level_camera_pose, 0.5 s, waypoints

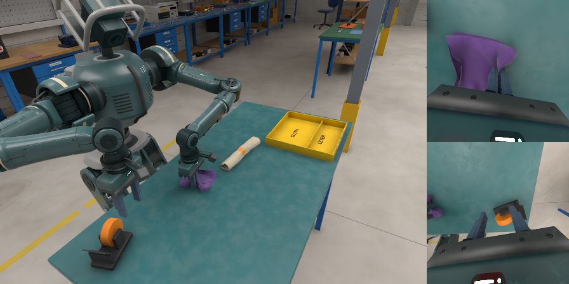R -239 490 495, 1 100 -1, -37 -1 -93, 50. L -107 678 784, 3 100 3, -42 4 -91, 4. Base. Camera 693, -3 53 85, 100 5 0
R440622374501600499463499407050 L473669446503600503458504409004 B500500500

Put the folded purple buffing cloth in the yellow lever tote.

R440622374500600500463500407050 L475653450502600504458505410004 B499500500
